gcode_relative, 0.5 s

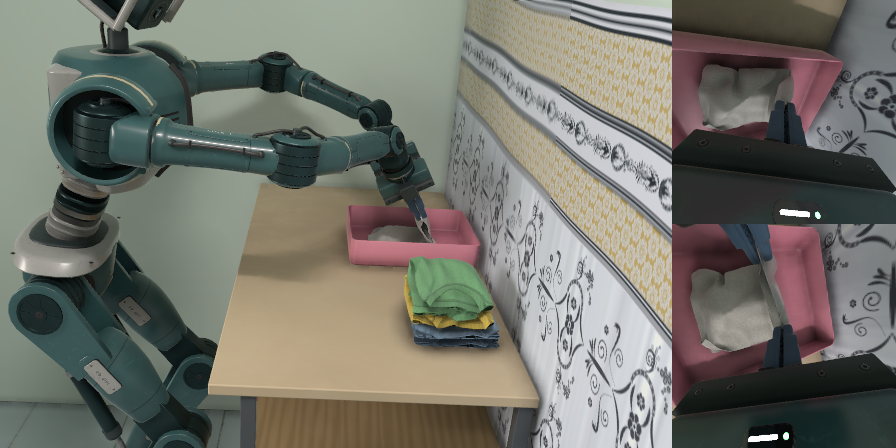R 645 69 105, 47 30 -83, 88 -5 48, 2. L 644 171 104, 47 -19 -86, 88 -4 48, 3. Base. Camera 341 -1385 646, 8 93 -37, 100 -6 6

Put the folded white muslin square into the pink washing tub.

T1 G91 G1 X-21.6 Y1.0 Z-12.5 A-0.1 B2.0 C0.0 S0.0
T2 G91 G1 X-21.6 Y1.3 Z-12.9 A-0.6 B2.3 C-0.5 S5.0
